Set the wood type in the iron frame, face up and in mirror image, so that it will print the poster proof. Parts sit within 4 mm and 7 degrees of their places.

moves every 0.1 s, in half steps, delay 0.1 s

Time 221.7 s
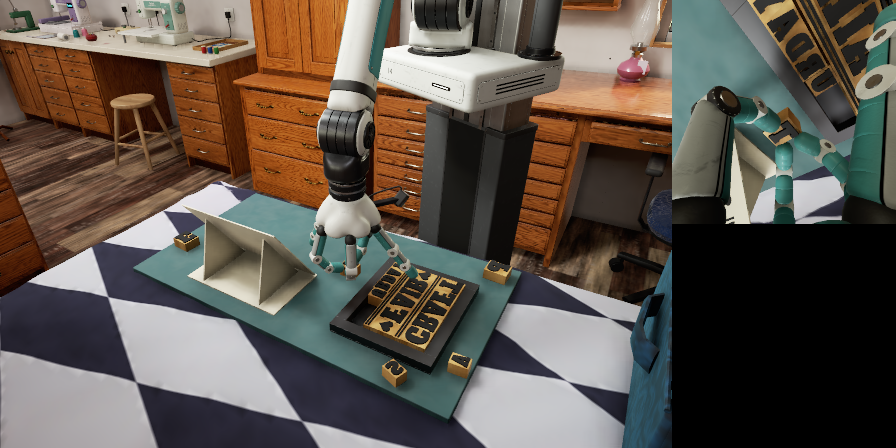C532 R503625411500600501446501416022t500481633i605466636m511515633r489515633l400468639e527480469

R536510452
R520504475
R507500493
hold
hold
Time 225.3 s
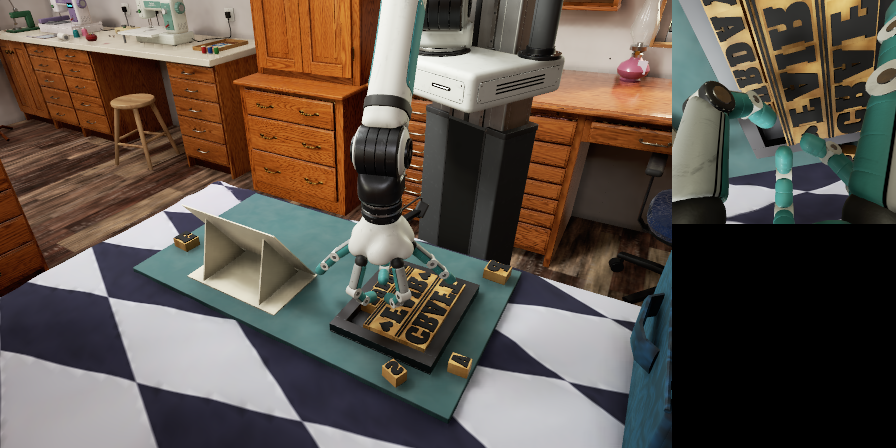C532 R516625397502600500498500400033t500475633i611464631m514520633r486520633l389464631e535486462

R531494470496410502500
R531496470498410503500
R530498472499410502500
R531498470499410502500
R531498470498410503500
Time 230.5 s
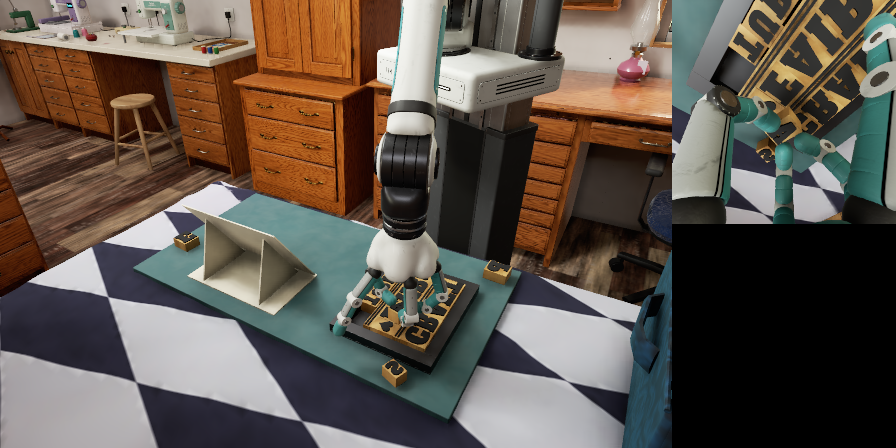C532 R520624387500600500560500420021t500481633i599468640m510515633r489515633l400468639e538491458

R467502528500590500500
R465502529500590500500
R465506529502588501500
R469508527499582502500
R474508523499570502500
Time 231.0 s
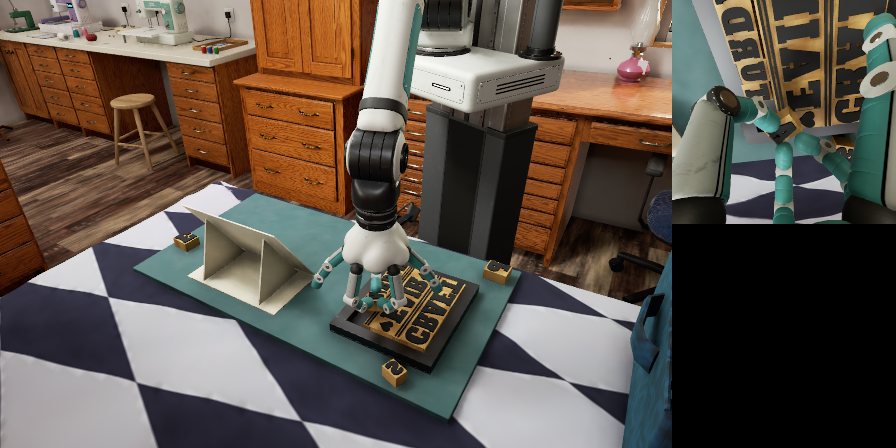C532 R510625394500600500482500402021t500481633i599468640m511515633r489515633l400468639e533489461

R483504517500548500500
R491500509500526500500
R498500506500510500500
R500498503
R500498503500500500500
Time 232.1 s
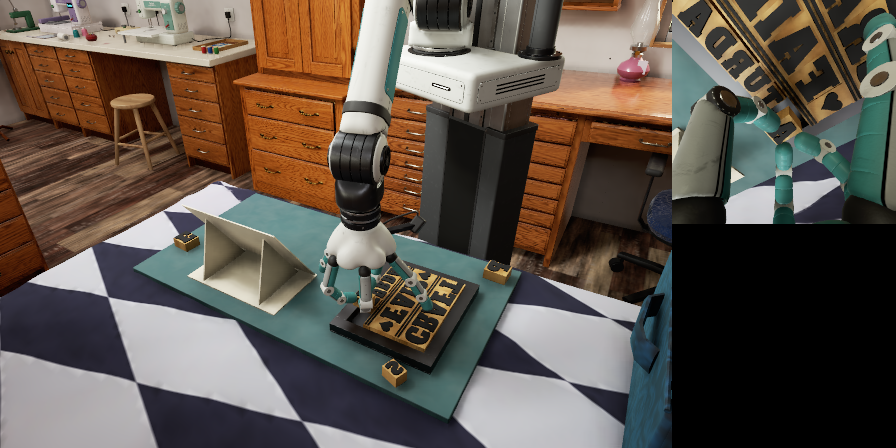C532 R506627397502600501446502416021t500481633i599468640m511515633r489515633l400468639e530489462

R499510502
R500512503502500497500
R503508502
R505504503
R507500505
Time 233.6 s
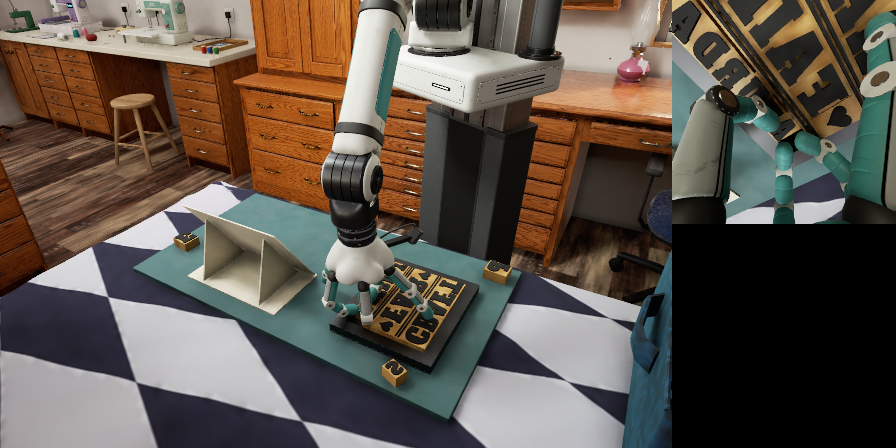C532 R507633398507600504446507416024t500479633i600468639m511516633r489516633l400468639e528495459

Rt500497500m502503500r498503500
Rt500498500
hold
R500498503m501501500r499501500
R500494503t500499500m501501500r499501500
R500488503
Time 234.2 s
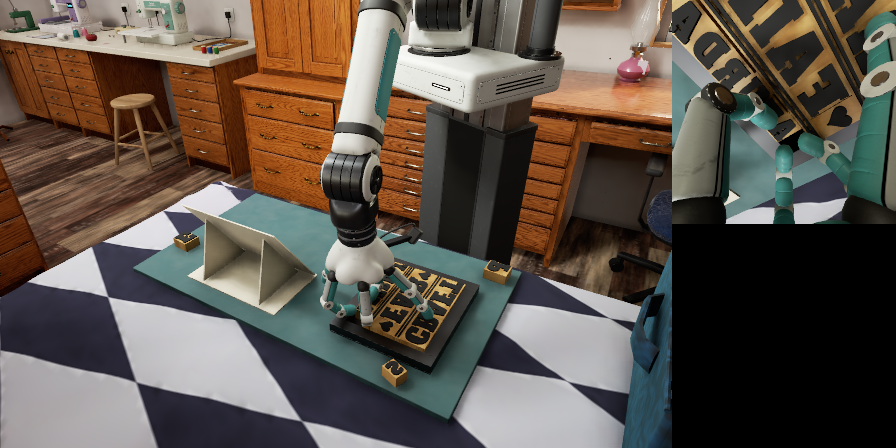C532 R507633398507600504446507416029t500477633i600468639m513518633r487518633l400468639e528495459

R501474498500502500500m501501500
R503464492i505498496r499501500l494498496
R510462468500510500500i509497493l491497494
R517470441502518501500i510497492l491497493
R524482414503524502500i508498494l493498494
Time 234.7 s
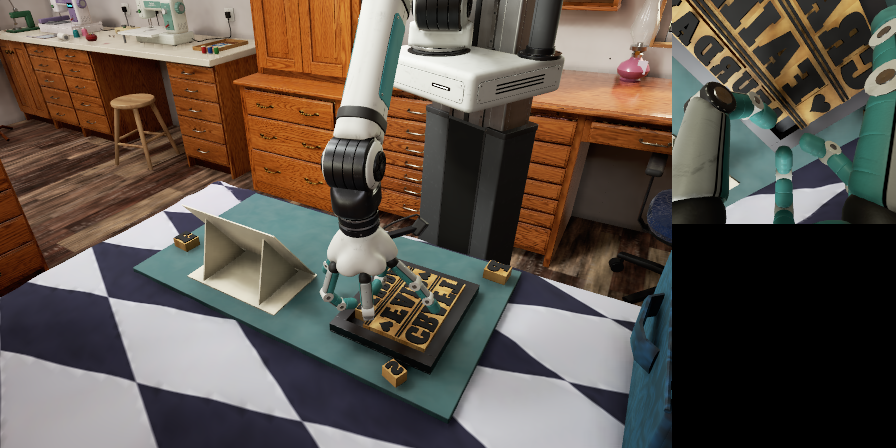C532 R509627393507600504441507419032t500476633i605466635m514519633r486520633l393466635e529493460

R528494399503528502500i505498496l495498496
R528502402503528502500i503499497
R526508415502524501500
R517506441500518500500i501500499l499500499
R510504468500510500500
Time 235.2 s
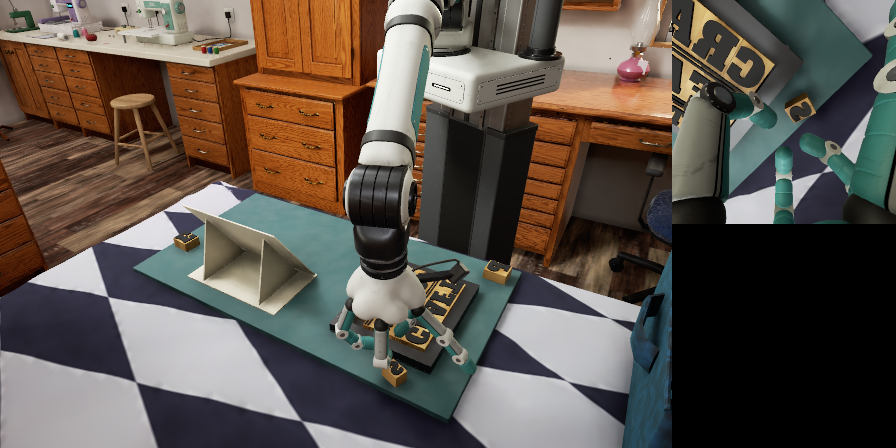C532 R515627367507600506424509436032t500476633i612464630m514519633r486520633l388463630e535515451

R504500488
hold
hold
R500502503500502497500
R500512503502504497500
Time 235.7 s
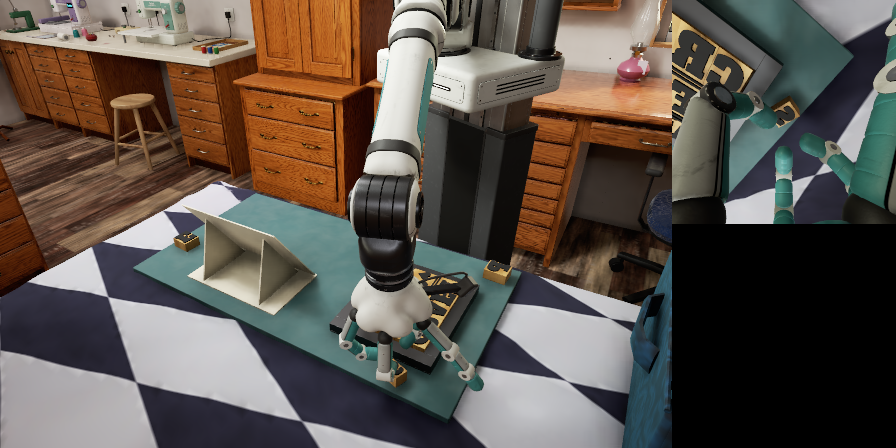C532 R516627366507600506423509437032t500476633i612464629m514519633r486520633l387464629e535518450

R499528502503504495500
R500538503503502495500
R499532504502502497500
R500520503t500502500m499498500r501498500
R500508503t500505500m497496500r503496500
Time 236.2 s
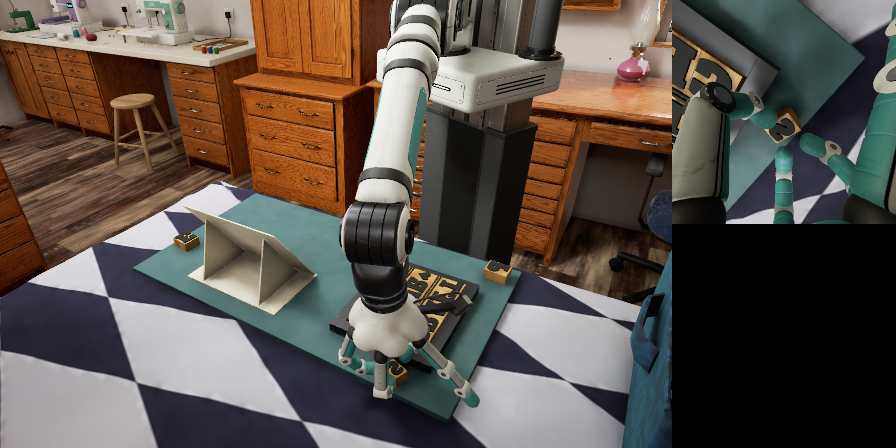C532 R516636365511599508421514440032t500476633i612464629m514519633r486520633l387464629e534530450

R502502504t500509500m495493500r505493500
Rt500505500m497496500r503496500
Rt500499500m500499500
Rt500502497i499500501m499497497r501498497l502500502
Ri496501504r501497497l505501504
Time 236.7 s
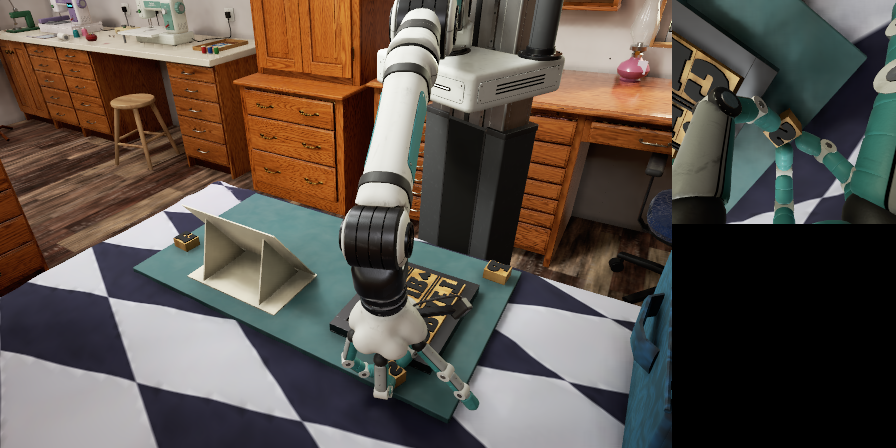C532 R516636365511599508421514440023t500480633i612464629m511516634r489516634l387464629e534530450

Rt500504498i494502505l506502505
Rt500503499i494502505l506502505
Ri494502505l506502505
Ri494502505
Ri494502504l506502505
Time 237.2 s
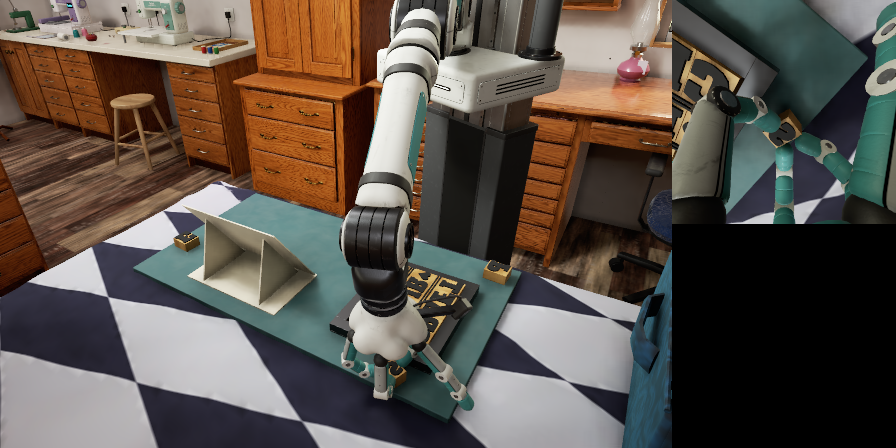C532 R516636366511599508421514440022t500481632i605466636m511516633r489516633l394465635e534530450

hold
hold
R502494504l503501502
R502486504
R501468506
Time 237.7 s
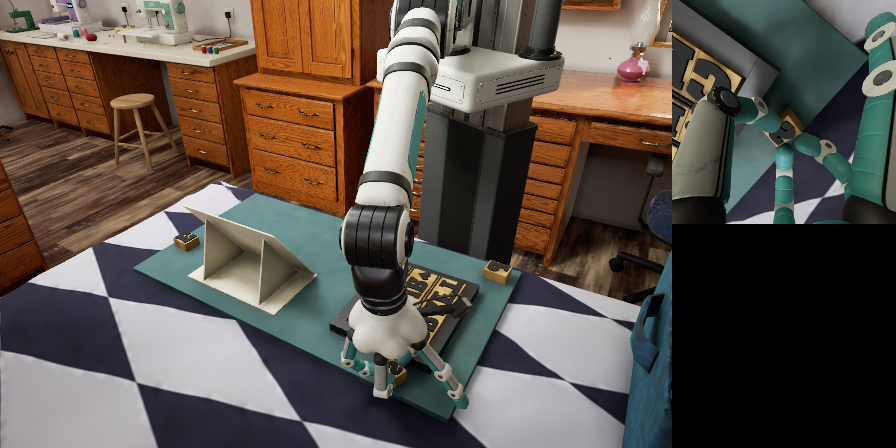C532 R516635366511599509421514440022t500481633i600468639m511516632r489516632l395466636e534530450

R497452510500498500500i500500501m500497499l503501502
R487450528500490500500t500503498l503501502
R478460551500482500500
R467476574500474500500i501500499r499498500l503500502
R459490591500468500500i503499498l502500501
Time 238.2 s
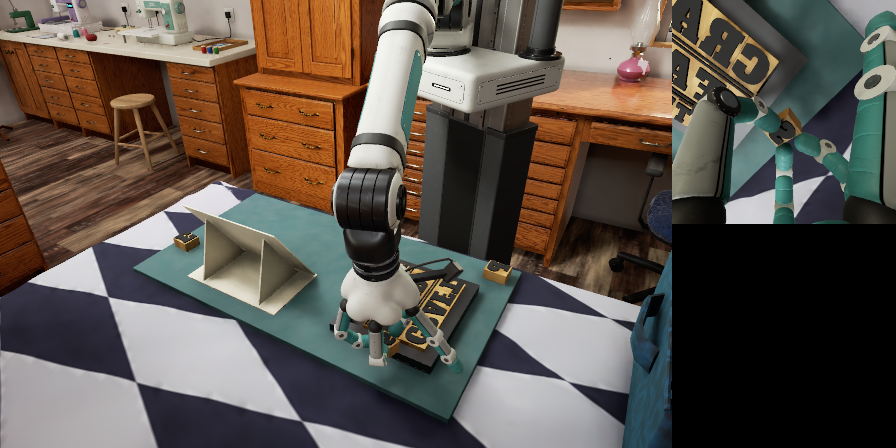C532 R513626373510599509427514433022t500481633i600467639m511515632r489515632l399468639e533515452

R458502593500466500500
R465508580501470498500i500500499
R478508555503480500500i502499498r500498499
R488504531502490501500i501499499m501497499
R496500512i498501501
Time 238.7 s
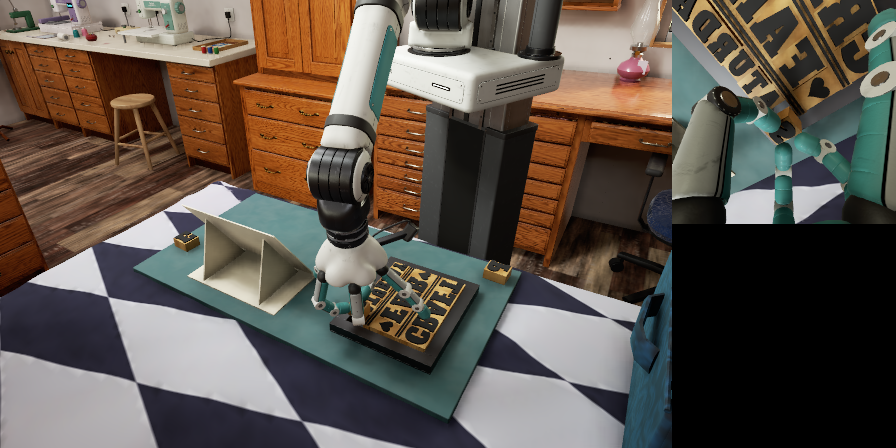C532 R504627392508599512446514417022t500481633i603467637m511515633r488515633l401468640e527500458

hold
Ri497501502
Ri499500501
hold
hold
hold
R502498501
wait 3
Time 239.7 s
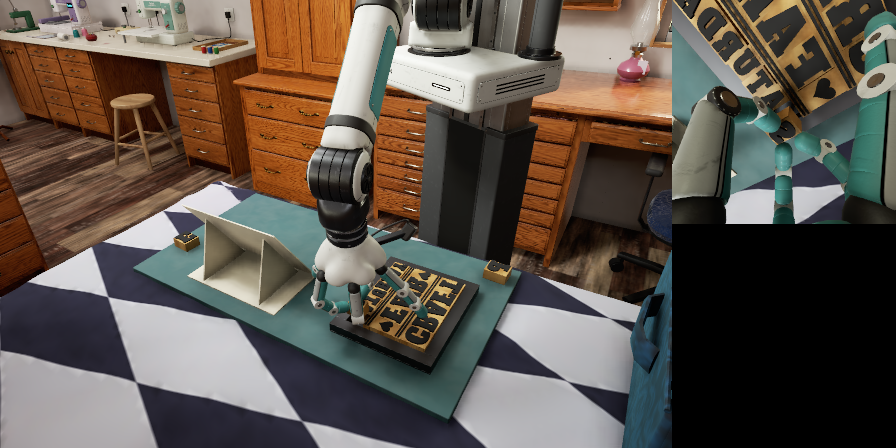C532 R503627393507599512446514417022t500481633i600467639m511515633r488515633l401468640e527499458

R499498502
R499498502500502503500
R498500503501504506500
R498504503503504507500
R499510502504504505500
R499514502
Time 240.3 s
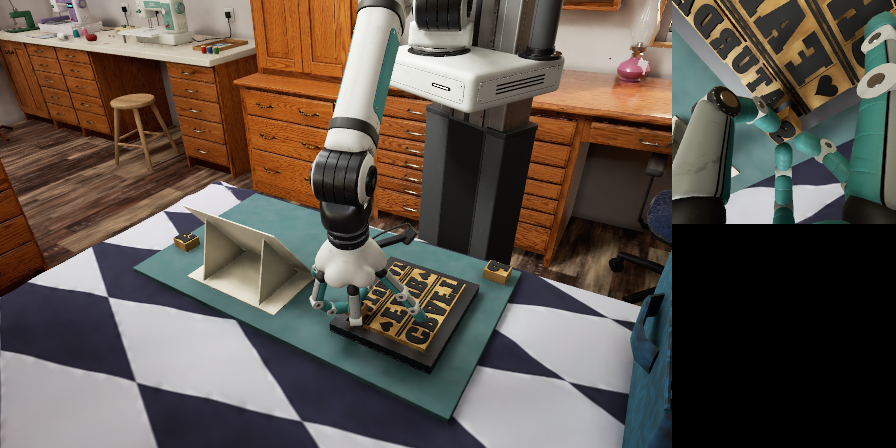C532 R503628393504599513444513418022t500481633i600467639m511515633r488515633l401468640e528500458

R502510504
R503502502
R505498503
R505498503
R505500503
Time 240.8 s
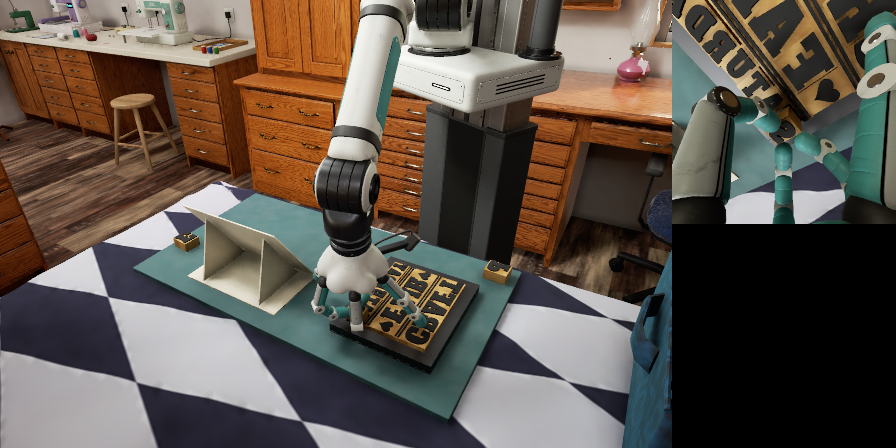C532 R503631393504599514443514419022t500481633i600467639m511515633r488515633l401468640e528502457

R503502502
R500506503
R499508502m501498500
R499508502t500501499m500499500r500499500
R500506503t500499500m500501500r500501500
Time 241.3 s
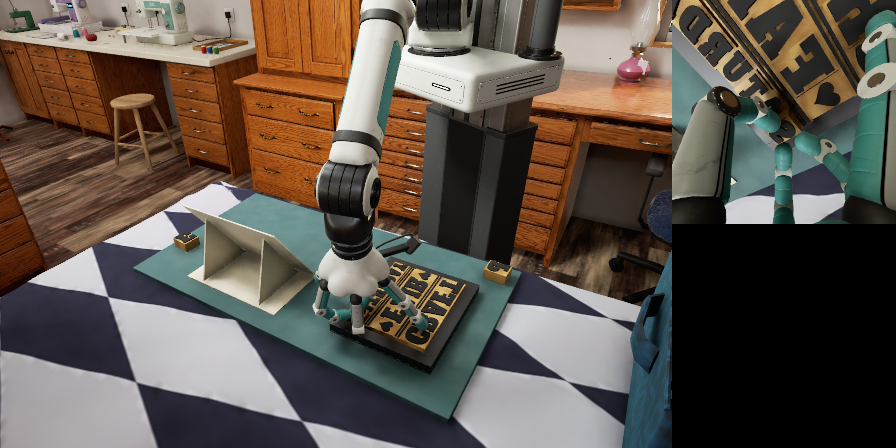C532 R504632393504599514443514419022t500481633i601466639m511515633r488515633l401468640e528503456

R500506503
Rt500498500m501501500r499501500
Rt500498500m501502500r499502500
Rt500497500m502502500r498502500
Ri498502502r498502500
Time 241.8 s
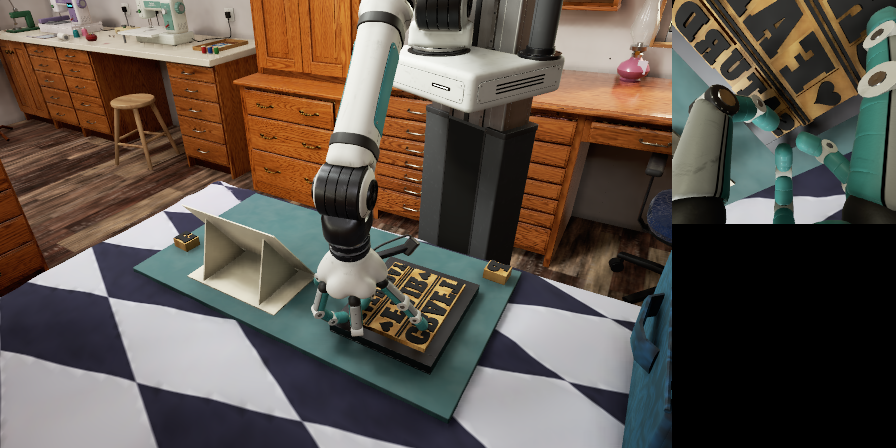C532 R503633392505599513443514419026t500478633i602466638m512517633r487517633l401468640e528504456

Ri498503502
R502500504i497503502
R504494505i498503502
R502484504t500499500i497503502m501502500r499501500
R502462504t500495500i503501498m503504500r498504500l494498496
R499440504498500503500t500492500i508498494m505507500r496507500l491497493
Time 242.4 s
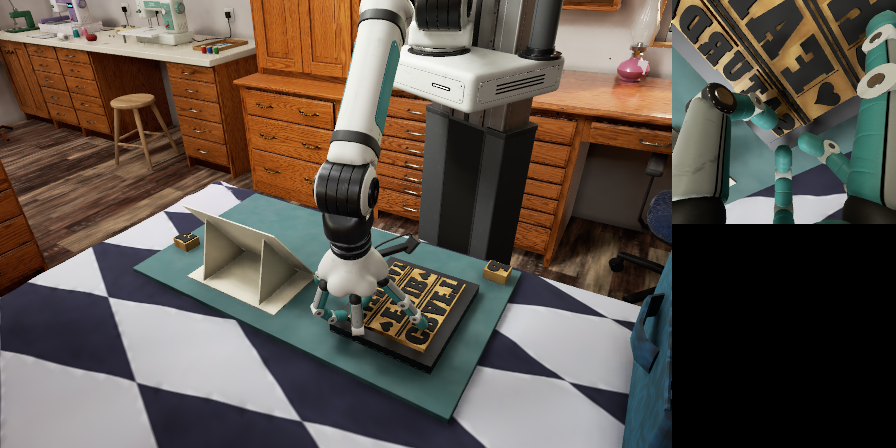C532 R504632393505599514443514419030t500477633i600468639m513518633r486518633l401468640e528502457

R495422511496500502500t500490503i511496491m506509503r494509503l490497492
R492414519493500503500t500489507i509496492m507510507r493509507l492498493
R487406528490500503500t500490509m505507508r495507508l494498495
R484402533488500503500t500490510i503498497m507510511r493509511
R484408533488500503500t500490507i502499498m507510508r493510508
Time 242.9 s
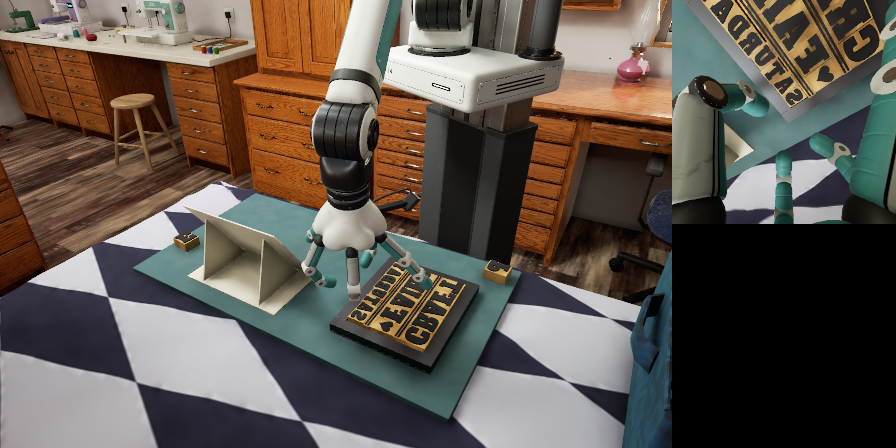C532 R501609397502600507443507418060t500461641i611464630m522530640r478530640l389464630e530480468

R485422528489500502500t500490504m507510505r493510505
R490448520493500503500t500489501m507509501r493509501
R495472511497500500500t500489500m507509500r493510500
R499490504t500487500m507510500r493510500
Rt500487500m507510500r493510500
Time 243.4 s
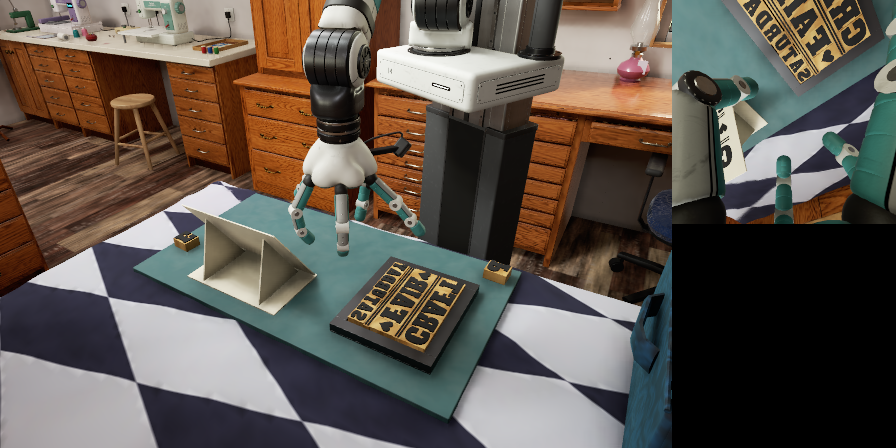C532 R499595401500600500443500418091t500447646i613463629m532543647r468543647l387463629e531470476

Rt500488500m507510500r493510500
Rt500488500m507510500r493510500
Rt500489500m507510500r493510500
Rt500489500m507510500r493510500
Rt500490501m507510500r493509500
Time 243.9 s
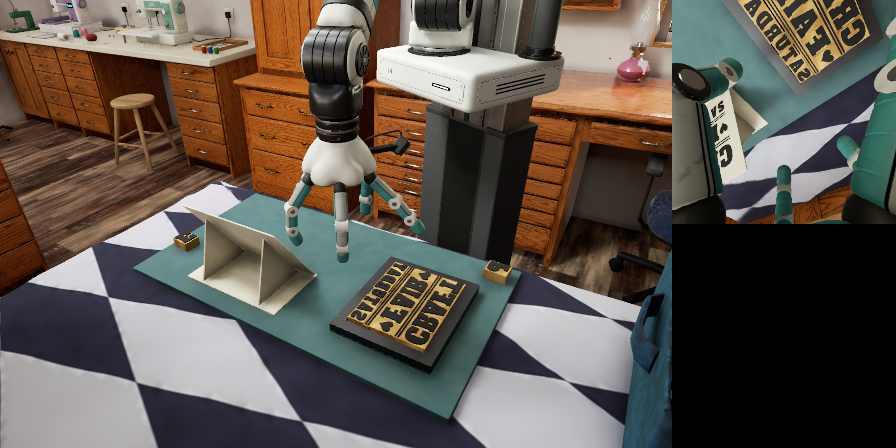C532 R498595401500600500443501418128t500428647i613463629m542558647r458558647l387463629e531470476

Rt500488500m507509500r493509500
Rt500491500m507509499r494509499
hold
Rt500496500m502503500r498503500
Rt500498500
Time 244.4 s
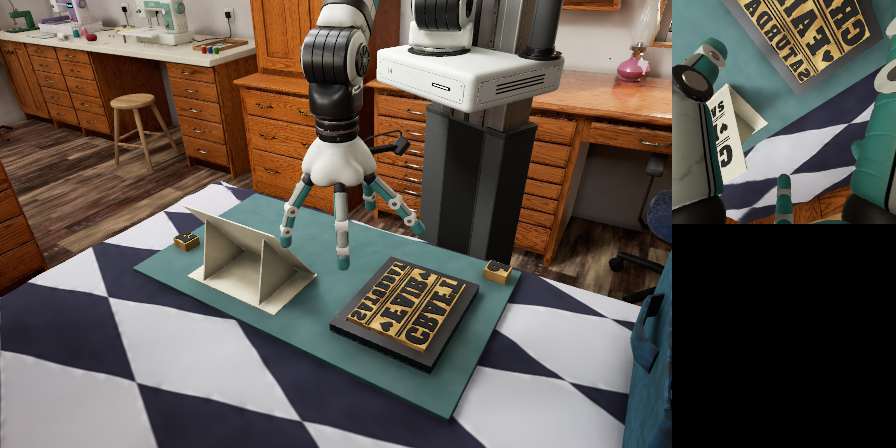C532 R498595401500600500443501418158t500412647i613463629m553573646r448572646l387463629e531470476

hold
hold
hold
hold
hold
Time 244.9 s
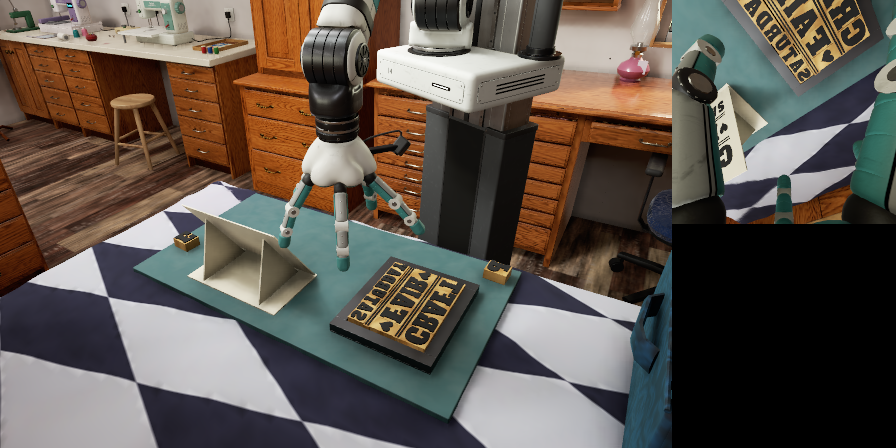C532 R498595401500600500443501418158t500410647i613463629m553573647r447573647l387463629e531470476

hold
hold
hold
hold
hold
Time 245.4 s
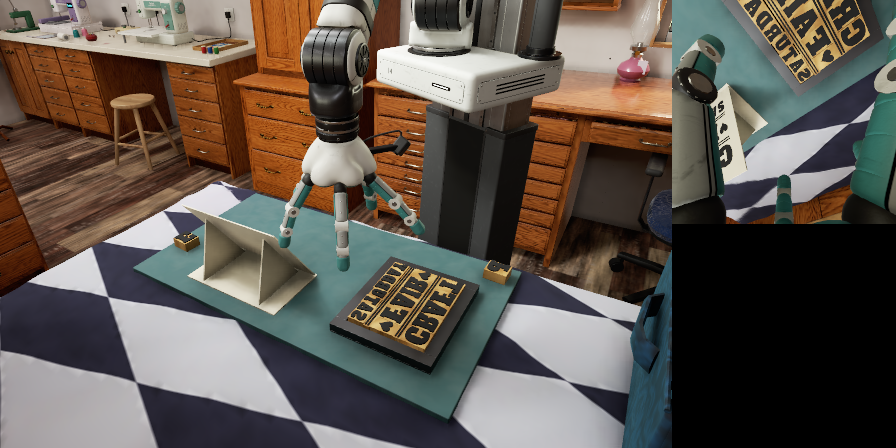C532 R498595401500600500443501418158t500410647i613463629m553573647r447573647l387463629e531470476

done
